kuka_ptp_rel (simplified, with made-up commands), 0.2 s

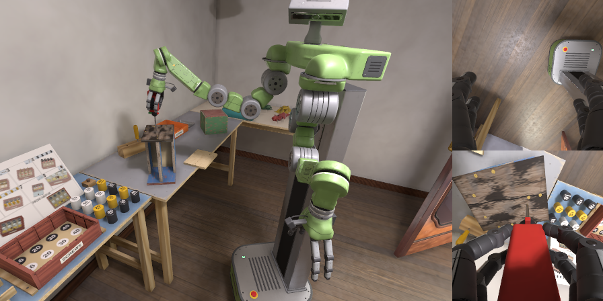R joints 11 37 59 34 116 153 26, 659 -307 1246, 24 -4 -97, 18 98 0, 35, tips 19 -24 145, 18 26 146, -18 25 146, -18 -25 146. L joints 72 -53 94 77 106 164 124, 173 474 1065, 0 0 -100, 0 -100 0, 126, tips 18 74 147, 18 -74 147, -18 -74 147, -18 74 147. Torso joints 824. Base. Camera 509 874 1620, -17 -87 -47, -98 17 5

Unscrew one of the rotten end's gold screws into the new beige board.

R: PTP_REL {A1 -2.06, A2 -3.29, A3 2.11, A4 0.73, A5 1.05, A6 -1.51, A7 1.46}
R: GRIP(19.6)
L: PTP_REL {A1 0.01, A2 0.15, A3 -0.31, A4 0.13, A5 0.09, A6 -0.10, A7 0.08}
SET_torso({t1 0.8})
